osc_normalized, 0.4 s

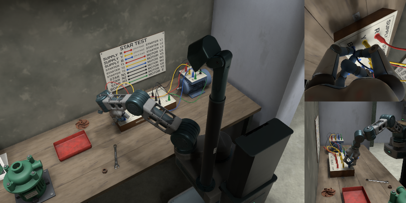R 597 282 857, 19 -38 -91, 35 -84 42, 0, tips 0 -20 157, 12 0 151, 0 -24 98, -6 0 148. Base. Camera -532 624 2006, 67 -32 -67, -49 -87 -7

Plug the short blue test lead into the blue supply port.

[-0.001, 0.000, 0.071, 0.000, 0.000, 0.000, 1.00, 0.000, 0.000, 0.000, 0.000, 0.000, 0.000, 0.000, 0.000, 0.000, 0.000, 0.000, 0.000, 0.000, 0.000, 0.000]
